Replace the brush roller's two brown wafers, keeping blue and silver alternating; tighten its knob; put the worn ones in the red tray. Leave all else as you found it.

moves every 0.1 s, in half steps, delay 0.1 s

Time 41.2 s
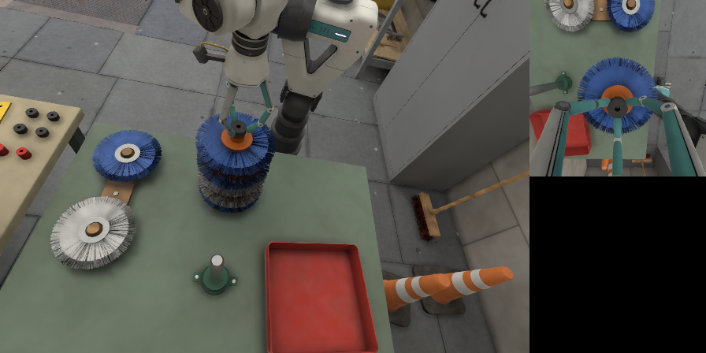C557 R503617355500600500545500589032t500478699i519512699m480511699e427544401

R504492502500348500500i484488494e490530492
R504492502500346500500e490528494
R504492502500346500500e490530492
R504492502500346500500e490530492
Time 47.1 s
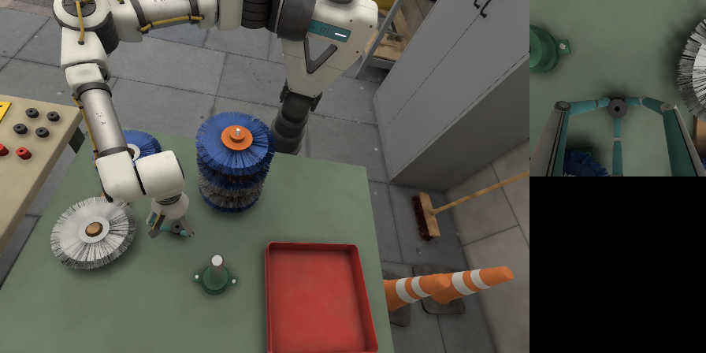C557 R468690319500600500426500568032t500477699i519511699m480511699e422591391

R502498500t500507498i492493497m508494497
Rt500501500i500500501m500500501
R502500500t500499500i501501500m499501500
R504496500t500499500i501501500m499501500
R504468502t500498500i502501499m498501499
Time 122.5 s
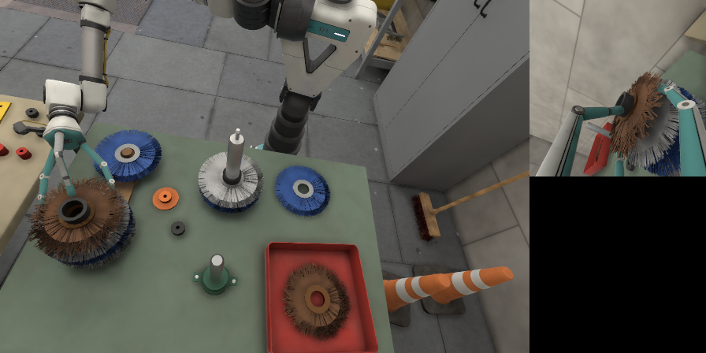C557 R414649320538506408498600505107t500505694i573548702m427547702e412589457

Rt500508497i504500499m497500499
Rt500504498i500497500m499497500
Ri500496500m499497500
hold
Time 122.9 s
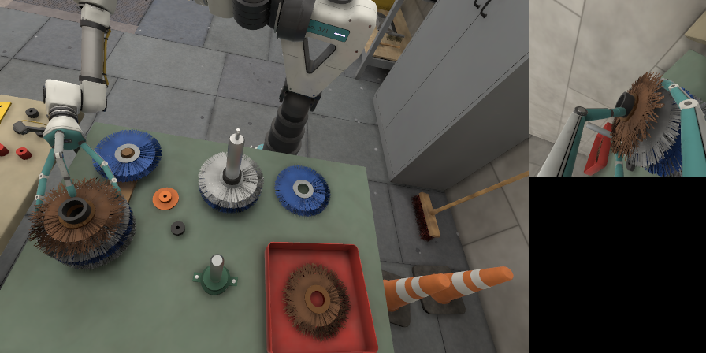C557 R414648320538506408498600505124t500512692i583551700m418551700e412589457

Rm499499500
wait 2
R497500518
R488504535
R479504561
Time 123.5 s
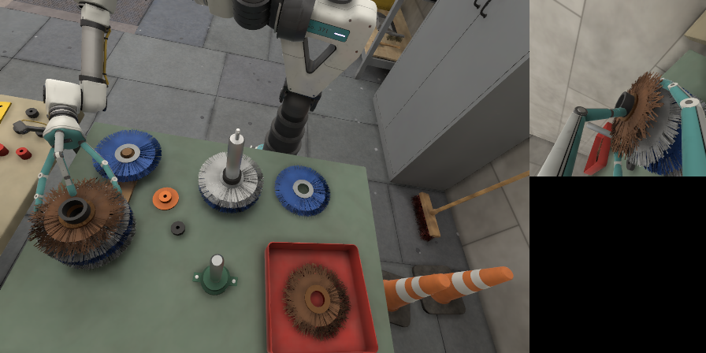C557 R414649321538506408498600505124t500512691i583549700m417549700e412589457

R470502579
R468500584e510490545
R472498579
R481496555
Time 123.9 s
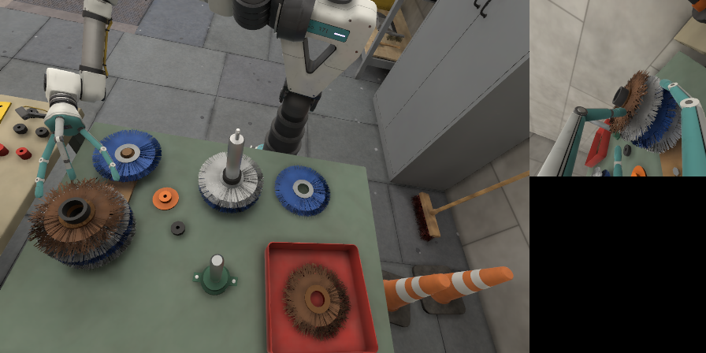C557 R409650333538506408498600506124t500512691i583549700m417549700e414587463

hold
hold
hold
hold
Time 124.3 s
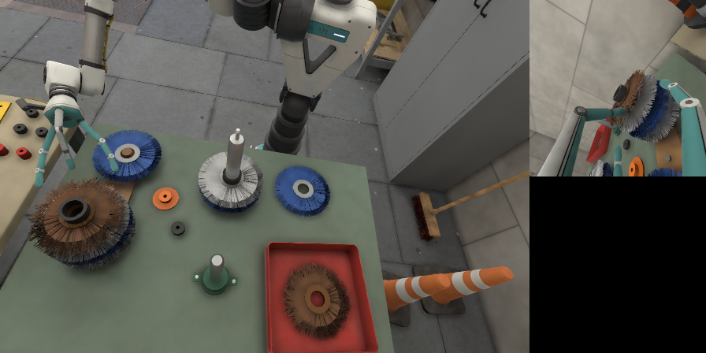C557 R407649338538506408498600505124t500512691i583549700m417549700e415586467

R498466498502484502500t500473507i498498500m502498500
R492436496504468504500t500445508i493495500m507495500
R487404487508454506500i490493500m510494500
R487390479512446509500i490494500m510495500
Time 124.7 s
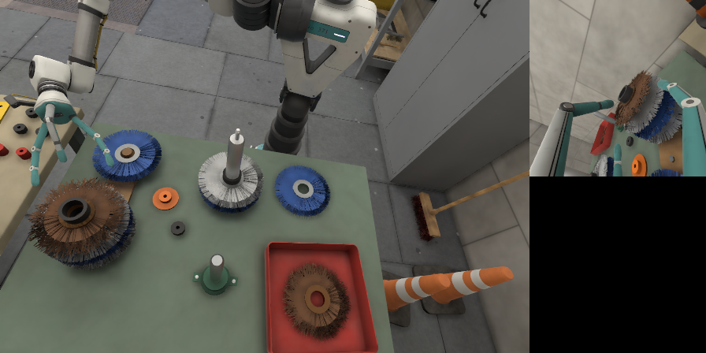C557 R406643338547507412496600506125t500472699i578545700m422545700e415586466

R494382458519448513500i490494500m509495500
R499384436527456521500i490494500m509495500
R506390416533468528500i490494499m509495499
R509398406534478534500i490494500m509494500e486504371
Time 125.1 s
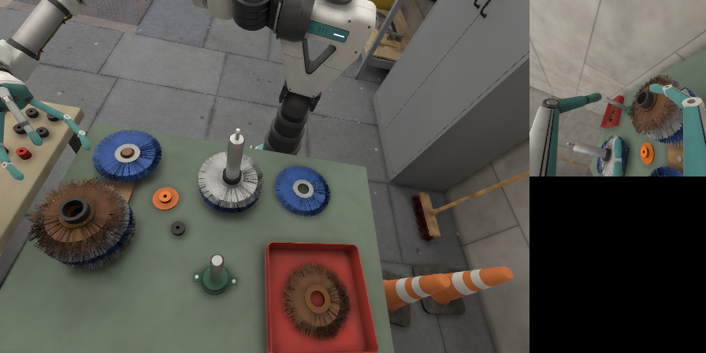C557 R406626331569521431484598514115t500458699i564537700m434538700e412589455

R511414408532486534500i490494500m510494500
R512426419530490534500i489494500m511494500
R518446429532492538500i489494500m510494500
R521462437536494544500i489494500m510494500
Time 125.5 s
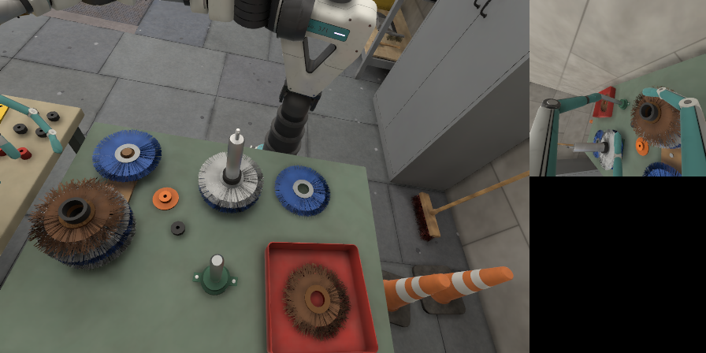C557 R408614317568546443465589529095t500458699i551529699m447531700e410589435

R527484449538498548500i489494500m510494500
R530504463540502550500i491495500m510494500
R531524480542506550500i496497500m509495500
R533538490542508550500i497498500m504498500
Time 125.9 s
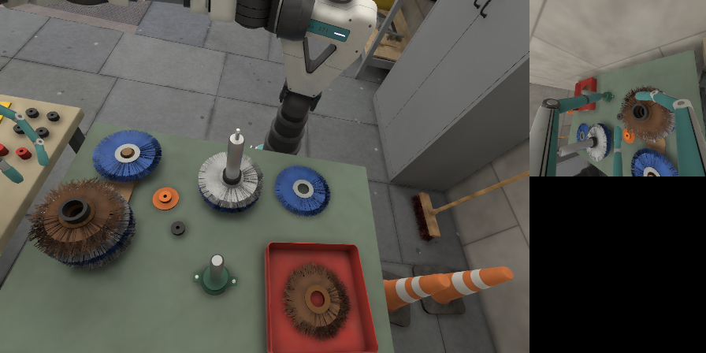C557 R411614309553573457443568546076t500458699i539522699m459523700e412582420

R532552496542510550500t500503500i497498500m503499500e510462462
R534560500542512550500t500509499i488493499m510494499
R534566504542512548500t500499500i499500500m501499500
R534572504542512548500t500497500
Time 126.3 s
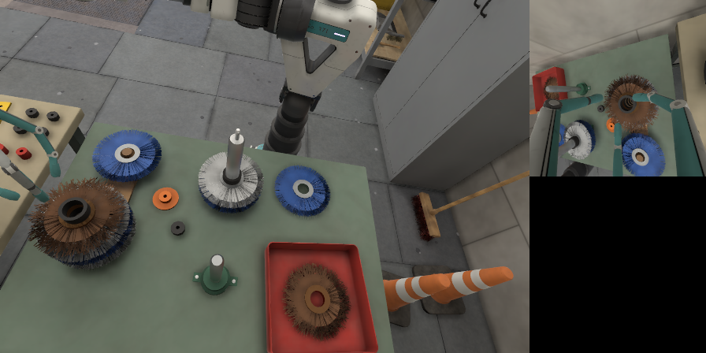C557 R414624309528593475432537563061t500463699i531518699m467519699e414576414

R530582504540512542500
R526590503534510538500i503501500
R518582503525506525500
R512568505513504515500
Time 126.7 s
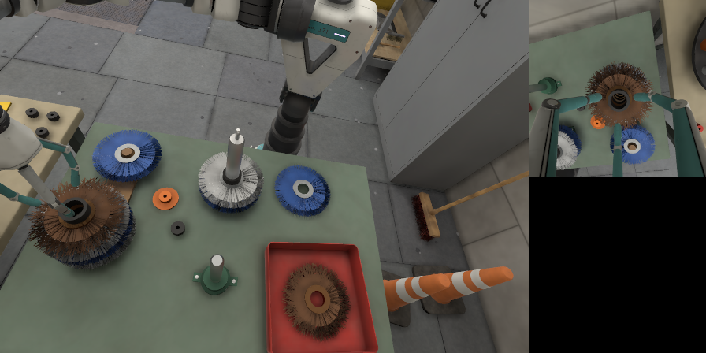C557 R417639311504600496431506572070t500458699i536521699m464521700e417573405

R506540504
hold
R504504502500500500500
hold
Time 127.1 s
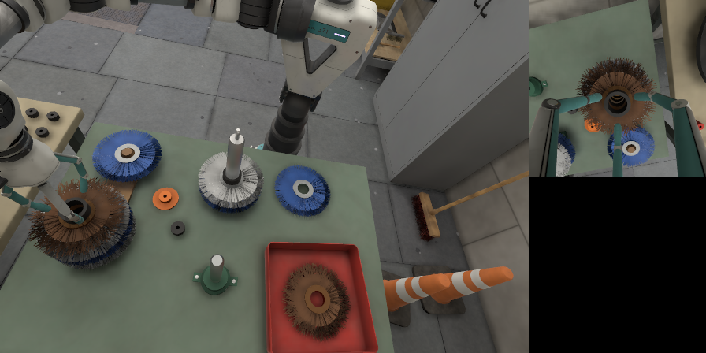C557 R417646311500600500432500573071t500458699i537521699m464521700e418574402

hold
hold
R504510502t500505500i496498500m504498500
R502524502
R502530502i496498500m504498500
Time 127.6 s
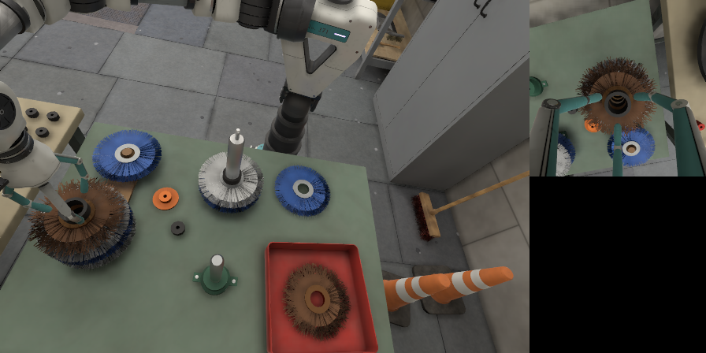C557 R417647311500600500431500573069t500459699i536520699m464521700e418575401

R502524502t500504500i496498500m504497500
R504514502t500504500i496498500m504497500
Rt500504500i496498500m505497500
R502500502t500504500i496498500m505498500
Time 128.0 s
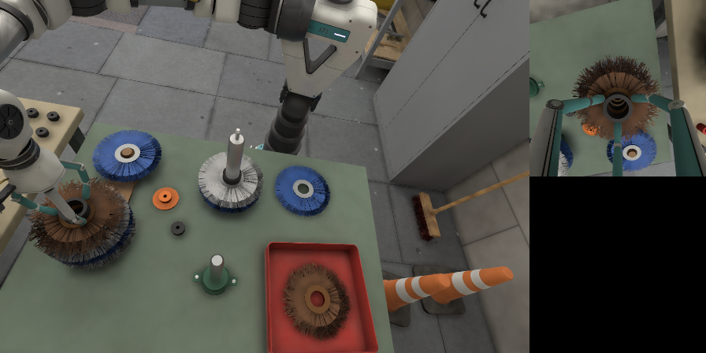C557 R417651311500600500431500573057t500466699i531518699m470517700e417576401

Rt500504500i496498500m505498500
Rt500501500i499499500m502499500
Rt500504499i493496498m507495498
Rt500509498i487492497m513492496
Rt500512497i483490495m517490495
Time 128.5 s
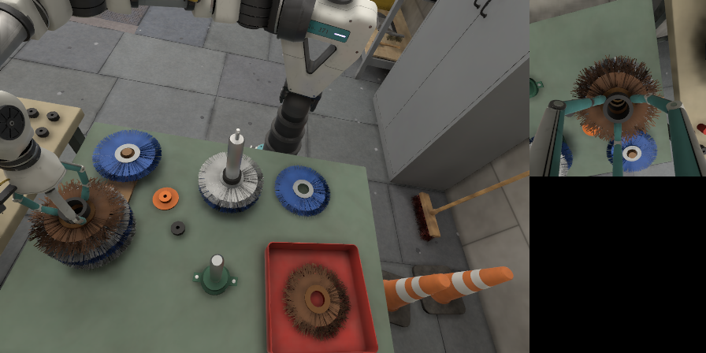C557 R417652311500600500431500573052t500468699i529517700m473516700e417577401

R504494502t500512497i484491496m516491495
R504490502
R504482502
R502474502
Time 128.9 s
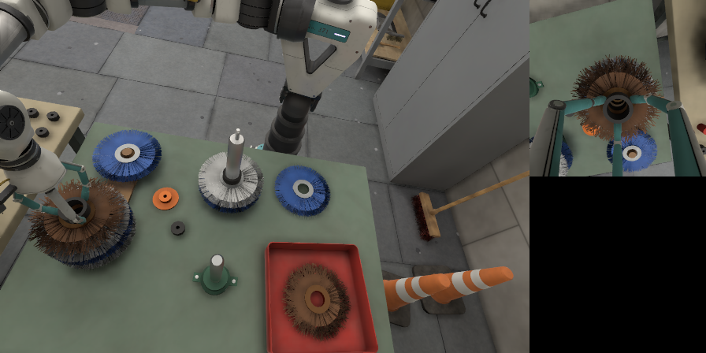C557 R417652311500600500431500573049t500469699i528516699m474515699e417576401

R502466506
R503460514
R504466530
R507478552
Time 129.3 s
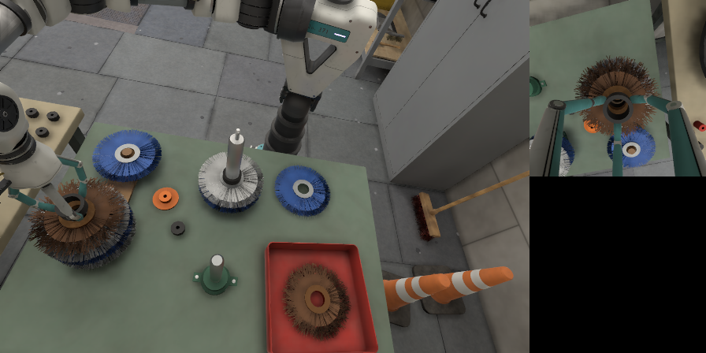C557 R417647312500600500431500573049t500469699i528516699m474515699e417575402

R508492581e476504573
R510500613
R513506639
R514516655
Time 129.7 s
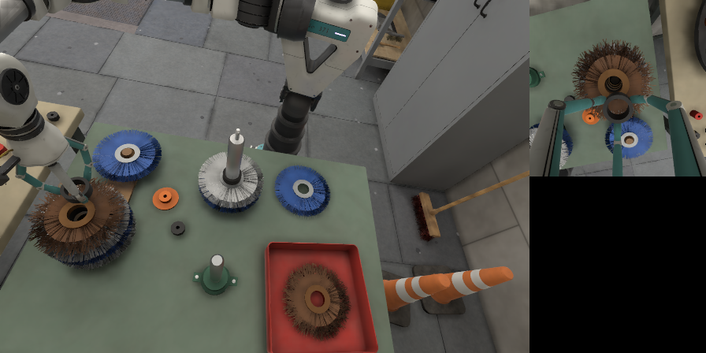C557 R418645323499600499432500573049t500469699i528516699m474515699e414575413

R514530657
R514550651
R515568645
R513580635e514550629
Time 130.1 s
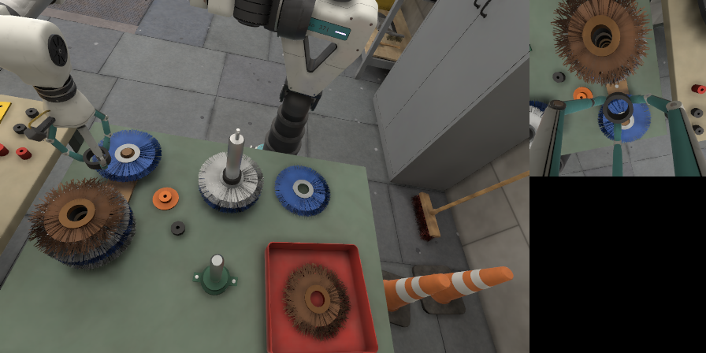C557 R420650349499600499431500573049t500469699i528516699m474515699e410582438

R512584617e518546613
R511586595e519538591
R509580567e517528563
R506568540
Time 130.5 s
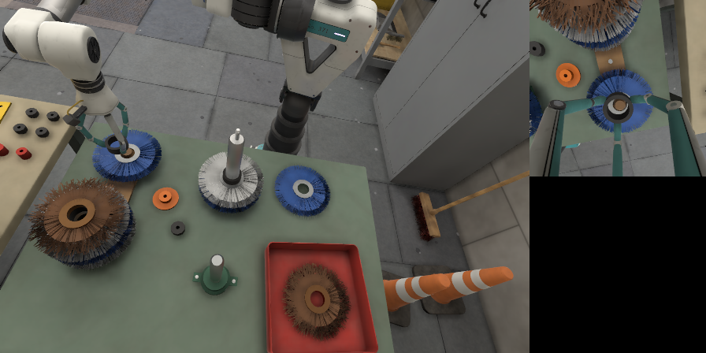C557 R421664369499600499431500573049t500469699i528516699m474515699e412589458

R505550520
hold
Ri485490496m516492496
hold
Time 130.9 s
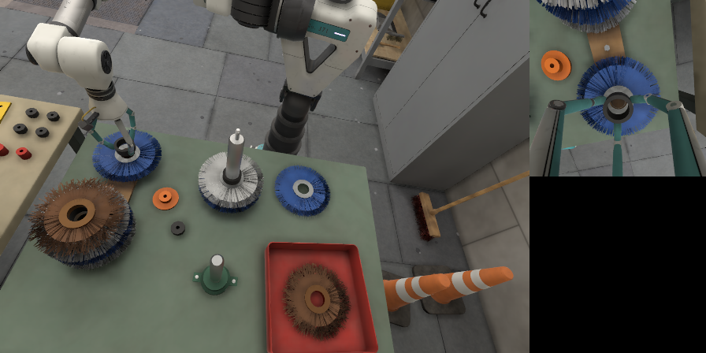C557 R422674374500600500431500573049t500469699i528516699m474515699e414591462

hold
R500506500
R500514498
R500520498
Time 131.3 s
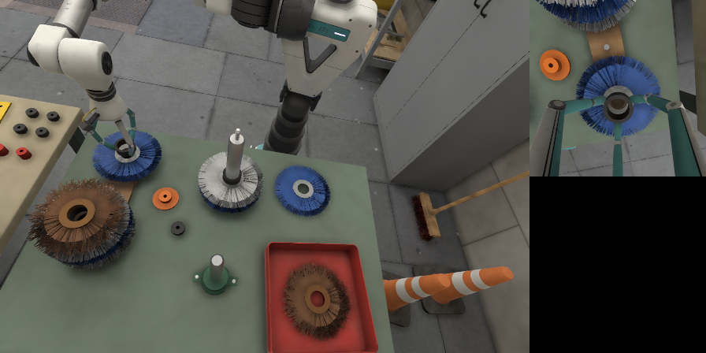C557 R422674374500600500431500573049t500469699i528516699m474515699e414591462

R502520498
hold
hold
hold
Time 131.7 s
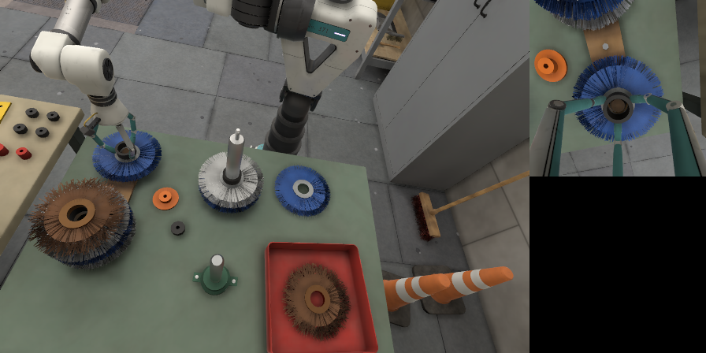C557 R422678374500600500432500573049t500469699i528516699m474515699e413591461

hold
R502498502t500508498i488493497m511493497
R502500502t500503499i496498499m504498499
Rt500499500i501500500m499500500
R502496500t500499500i501501500m499501500
R502466498t500498500i502501500m499501500
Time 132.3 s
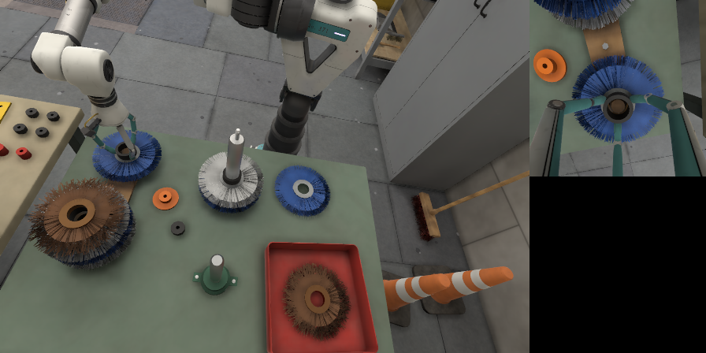C557 R422679373500600500431500573051t500468699i529516699m473516699e413591461

R502434492t500498500i502501500m498501500
R501406474t500495500i505502500m494503500
R500394452t500489500i509505500m490506500
R498390424t500484501i513508500m486508500
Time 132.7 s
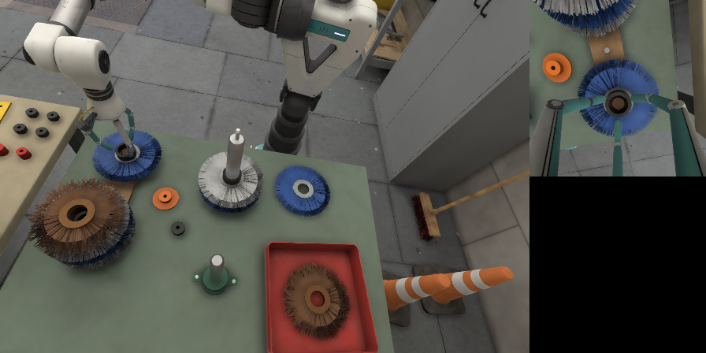C557 R422671372500600499432500573058t500465699i532518699m470517699e413590461

R497390408t500482501i515509500m485509500
R499404408t500482500i515509500m484509500
R498424414t500483500i515509500m485509500
R499450410t500483500i515509500m485509500
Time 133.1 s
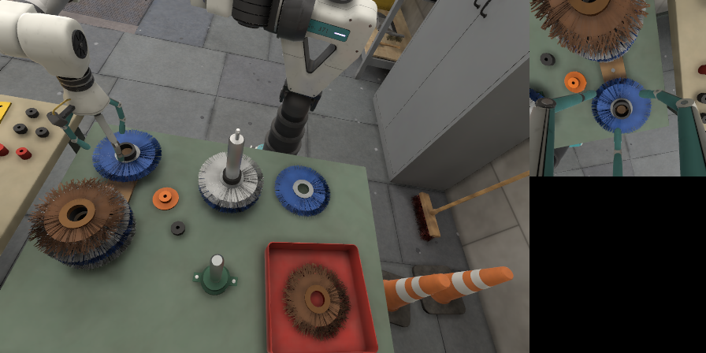C557 R421653358500600500431500573099t500443700i549528699m452528700e411585447

R497472398t500483500i515509500m485509500
R496484374t500483500i515509500m485509500e508462378
R493492357t500483500i515509500m485509500e517462363
R493492353t500483500i515509500m485508500e527462361
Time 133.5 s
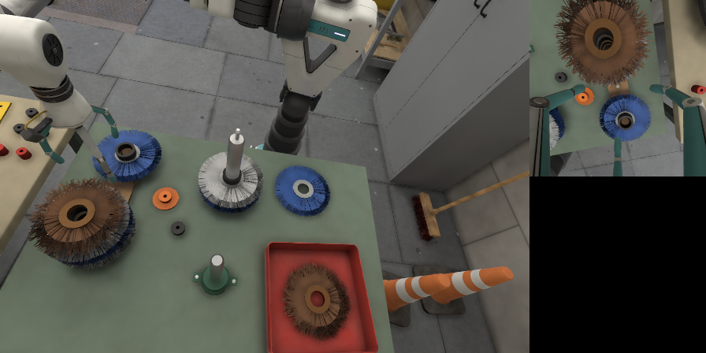C557 R420647342500600500431500573144t500421700i568539700m433539700e411580430

R495498366t500484497i515508497m485508497e533476369
R496508388t500484494i514508494m486508494
R498524414t500484490i514508490m485509490
R499540444t500483489i515509488m485509488
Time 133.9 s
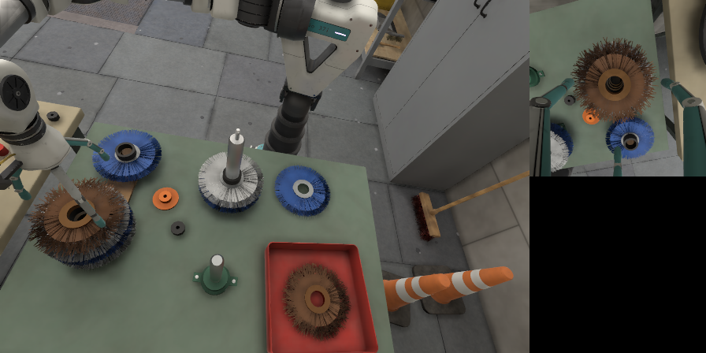C557 R418647318500600501431500573175t500399697i587550697m413550697e415575408

R502546470m489507490
R501534490
R502516498i502501498
Rt500499499
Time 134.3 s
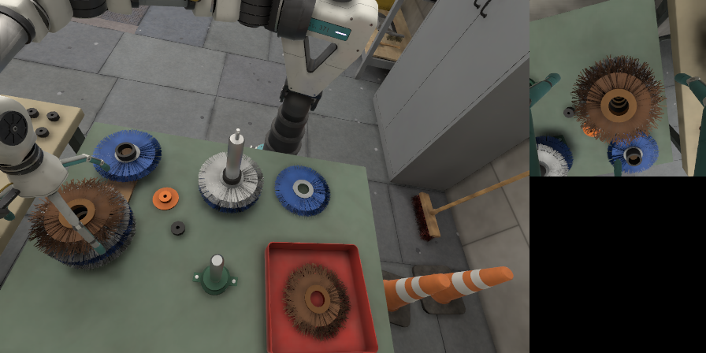C557 R418654311500600500431500573175t500382686i602559686m399559685e418577401

Rm499500500
R504498502
hold
R502502502t500505503i496498504m505497504
R502510502
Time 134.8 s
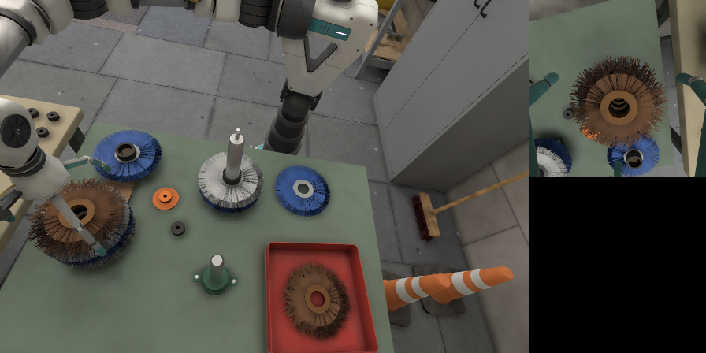C557 R418655311500600500431500573175t500381685i602559685m397560684e418577401

R502516500i495497505m504497504
R504516500t500506505i494496505m504498504
R504510500i494496505m504498504
R504504502t500506504i494497504m505497504
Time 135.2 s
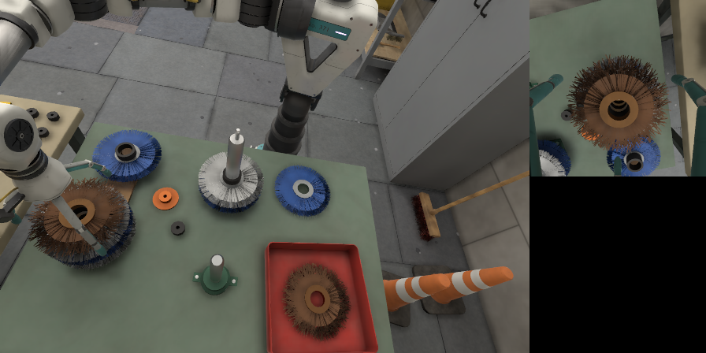C557 R418658311500600500431500573175t500387689i597556690m402556689e418578400

Rt500507504i495497504m505497504
Rt500507504i495497504m505497504
R502498502i495497503m504497503
Rt500504503i499499500m505497503
